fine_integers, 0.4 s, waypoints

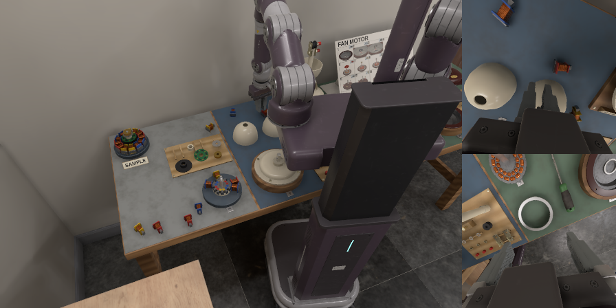R 234 -334 245, 0 0 -100, 0 -100 0, 94. L 416 211 89, 4 -3 -100, 40 -91 4, 15. Base. Camera -665 403 967, 68 -3 -73, -8 -100 -3
23428,-33372,24511,-31400,-7,62,9400,41618,21144,8900,30412,6423,494,1489,0,0,0

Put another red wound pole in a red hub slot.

23411,-33355,24698,-31406,1,17,9400,45895,18922,6256,30538,7673,9,1489,6,-15,-5
